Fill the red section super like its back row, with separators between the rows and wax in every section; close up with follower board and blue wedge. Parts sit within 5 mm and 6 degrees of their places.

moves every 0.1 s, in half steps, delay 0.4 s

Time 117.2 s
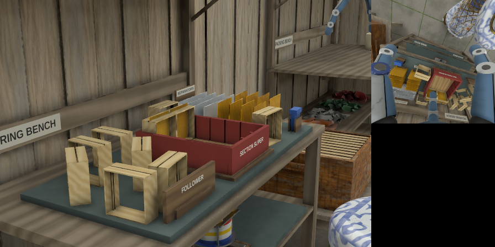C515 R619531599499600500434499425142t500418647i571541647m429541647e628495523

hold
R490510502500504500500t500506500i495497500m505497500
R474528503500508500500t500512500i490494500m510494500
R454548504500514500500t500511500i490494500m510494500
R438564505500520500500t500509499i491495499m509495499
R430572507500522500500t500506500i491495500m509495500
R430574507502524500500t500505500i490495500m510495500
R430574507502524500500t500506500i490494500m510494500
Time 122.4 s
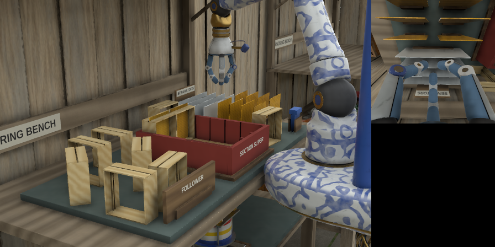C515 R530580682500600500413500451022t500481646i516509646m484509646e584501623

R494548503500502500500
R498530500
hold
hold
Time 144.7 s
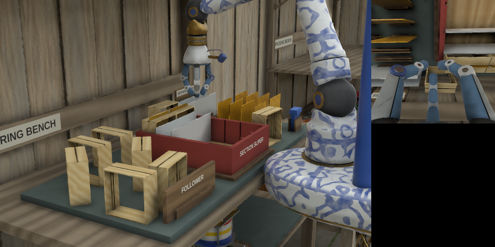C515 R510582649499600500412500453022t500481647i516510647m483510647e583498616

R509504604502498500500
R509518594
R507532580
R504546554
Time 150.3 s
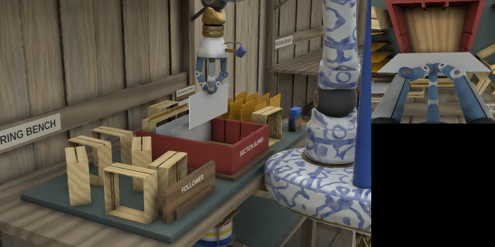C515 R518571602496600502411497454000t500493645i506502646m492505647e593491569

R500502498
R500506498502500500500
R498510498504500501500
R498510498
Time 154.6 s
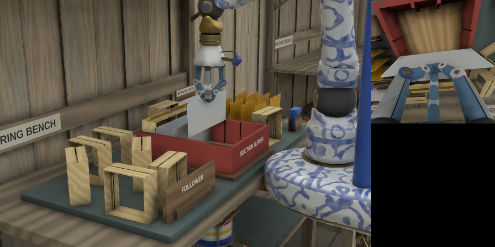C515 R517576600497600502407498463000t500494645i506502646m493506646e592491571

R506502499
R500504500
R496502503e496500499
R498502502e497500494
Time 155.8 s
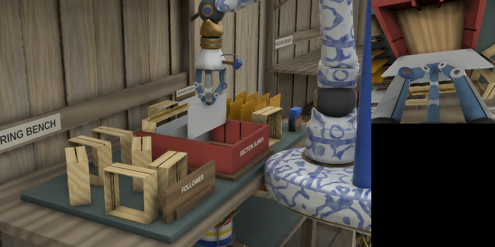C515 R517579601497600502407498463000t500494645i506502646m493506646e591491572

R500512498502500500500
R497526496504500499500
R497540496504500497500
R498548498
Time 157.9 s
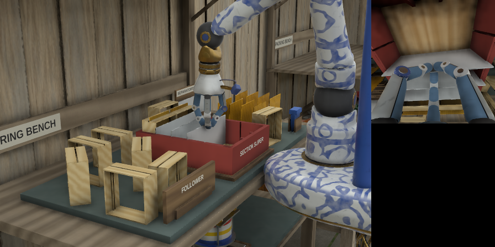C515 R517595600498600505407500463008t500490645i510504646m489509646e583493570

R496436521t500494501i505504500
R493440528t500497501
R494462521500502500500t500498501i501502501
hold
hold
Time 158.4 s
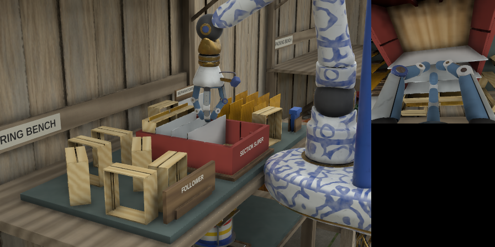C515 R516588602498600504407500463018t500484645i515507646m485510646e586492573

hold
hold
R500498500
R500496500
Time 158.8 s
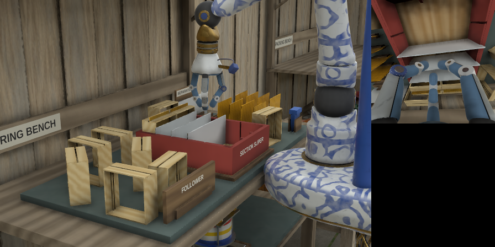C515 R515582605498600504407500464022t500481646i517510647m484510646e588491577

R500492500500500502500
R500490500501500504500e514498508
R500490500e513498504
R500490498501500504500e511498504
R500490500e514498508
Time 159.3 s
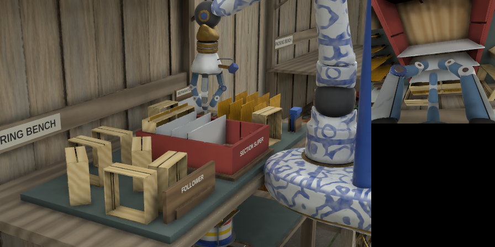C515 R515582605498600504407500464022t500481646i517510647m484510646e588491577

R502490500500500502500e512498510
R500492500498500502500e510498512
R500494500e511498514
R500498502e507498515
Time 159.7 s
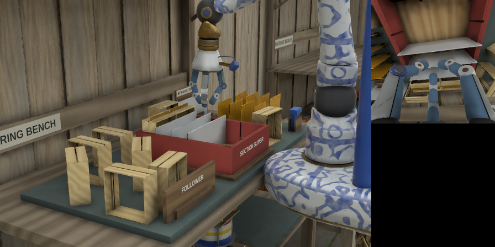C515 R515580605495600505407497464022t500481646i517510647m484510646e591490578

Re505498515
R500504500
R500506500
R500508502498500498500
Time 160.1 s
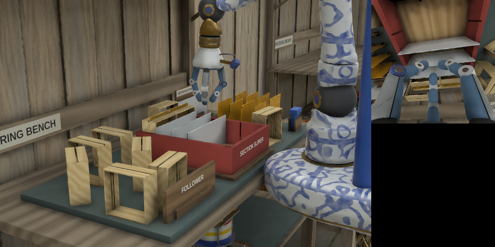C515 R515578605494600504407496464022t500481646i517510647m484510646e593490581

R500508500
R500508500499500496500
R500508500501500496500
R500510502
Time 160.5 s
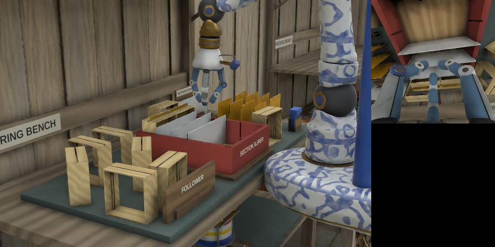C515 R515579605494600504407496464022t500481646i517510647m484510646e594490583

R500508500502500498500
hold
R500502500
R500502500e497500494
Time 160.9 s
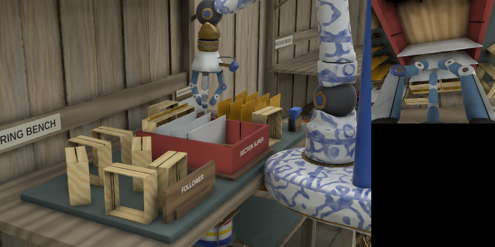C515 R515581605496600503407498464022t500481646i517510647m484510646e592490586

Re497500494
hold
hold
hold
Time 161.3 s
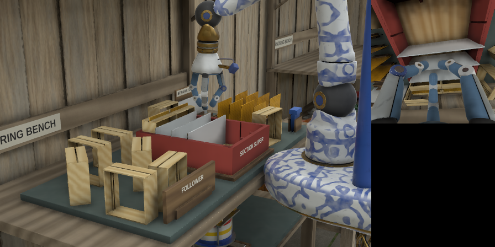C515 R515582605497600504407499464022t500481646i517510647m484510646e591490587

R493500528
R486500557500496498500
R477500586
R474500598500494498500
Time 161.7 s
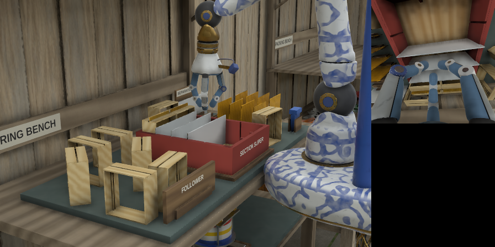C515 R515582605497600504407499464022t500481646i517510647m484510646e591490587

R473500607500494500500
R473500609500494500500
R471498609500494498500
R471500609500494498500
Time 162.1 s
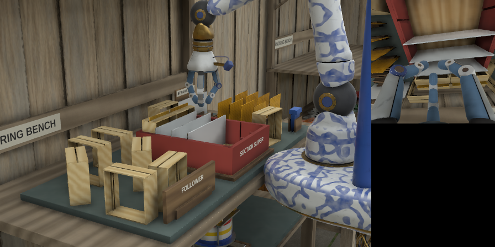C515 R512582618498600503407500462022t500481646i517510647m484510646e587491591

R471500609500494500500
R471500609500494500500
R471500609500494500500
R471502605500496500500
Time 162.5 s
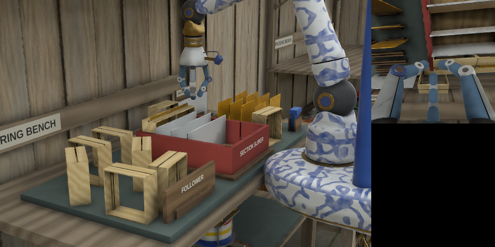C515 R507582638499600502409500458022t500481646i517510647m484510646e577495602

R475514596500496500500
R477530584500496500500
R483546560
R490550536
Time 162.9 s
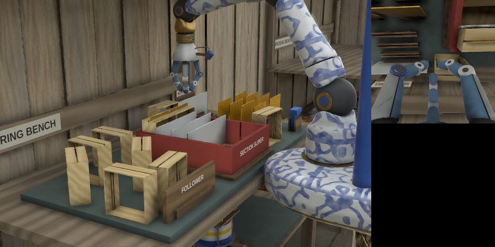C515 R500582664500600500411501454022t500481646i517510647m484510646e567504616

R497532515
hold
hold
hold
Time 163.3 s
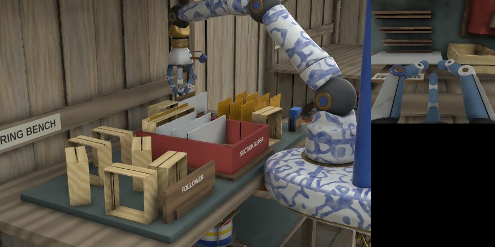C515 R496589679501600500412501452022t500481646i517510647m484510646e559516628

hold
hold
R500498498
hold
hold
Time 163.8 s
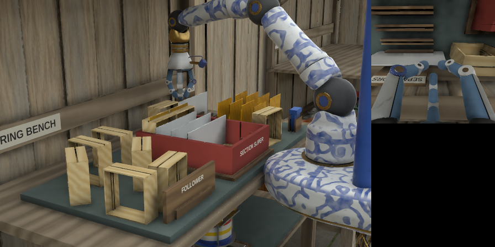C515 R495592680500600500412500452022t500481646i517510647m484510646e558517630

hold
R500506500
R498510500
R498514500
R498514500
R500518500
R500520500t500502500i497498500m502498500
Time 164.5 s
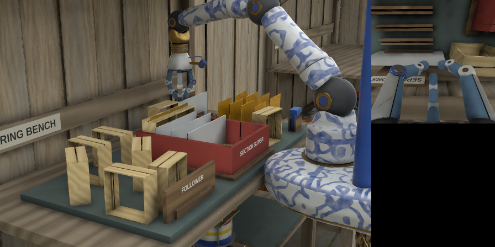C515 R495592680500600500412500452022t500481646i517510647m484510646e558517630

R502518500t500505500i495497500m504497500
R500512500
Rt500505500i495497499m504498500
R500500500t500505500i495497500m504498500
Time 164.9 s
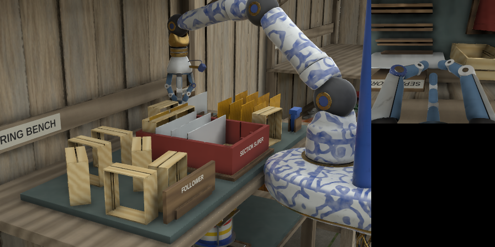C515 R495595680500600500412500452022t500481646i517510647m484510646e558518630

Rt500505500i495497500m504498500
Rt500505500i496497500m504497500
Rt500503500i495497500m500500499
Rt500505497i493496495m508495495
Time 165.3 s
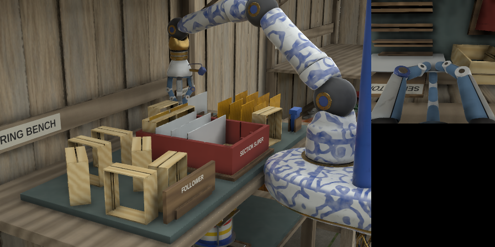C515 R495598680500600500412501452010t500487646i511506647m488507647e557519631

Rt500514491i482490486m520489486
Rt500521485i473486477m529483477
Rt500522485i472485476m530483475
Ri472485475m528483476
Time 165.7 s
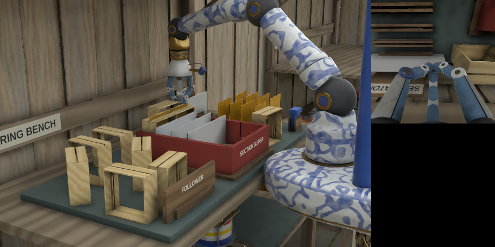C515 R495598680500600500412500452004t500491647i508504648m490506647e557518631

hold
Ri473485476
R500496500
R500478500
R502458498
R510446490502500502500
R525444479
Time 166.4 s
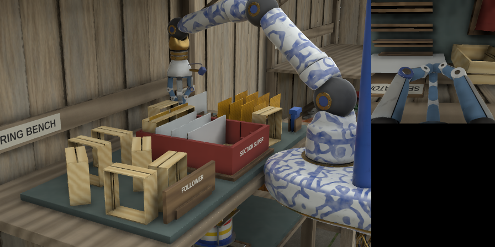C515 R495598680500600500412500452000t500494645i505502645m492505645e557518631

R546444461505500503500
R563446444505500503500
R575444433507500505500
R575446435507500505500
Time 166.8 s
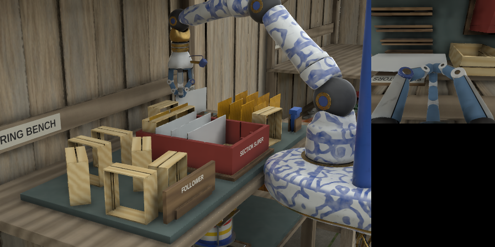C515 R496590679500600501412500452000t500494645i505502645m492505645e559516629

R575448435507500503500
R573448434505500503500
R563452425504502501500
R549462414502502502500
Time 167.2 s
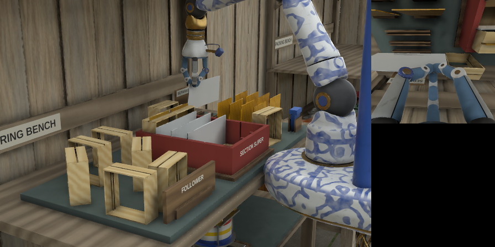C515 R509578667496600506412499452000t500494645i505502645m492505645e572501616

R521478405500500498500
R501490394
R490498392
R487500388497500496500
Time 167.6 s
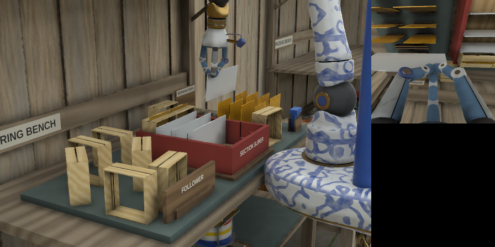C515 R522569655493599510412499452000t500494645i505502645m492505645e588492598

R487500388
R488500392497500496500
R488498390497500496500
R487498388495500497500
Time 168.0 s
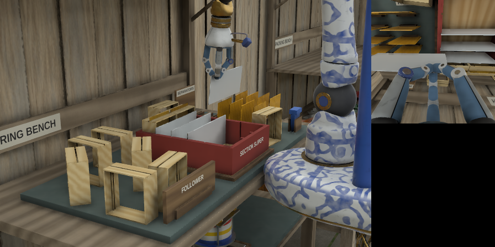C515 R524566631494599511412500452000t500494645i505502645m492505645e597490585

R488500390
R488500392495500497500
R486502391
R485508397497500496500
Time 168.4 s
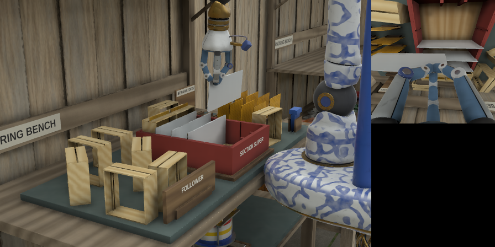C515 R522566611496599510412501453000t500494645i505502645m492505645e601490579

R484520426493500495500
R484530458491500494500
R487526484491498496500
R493512493
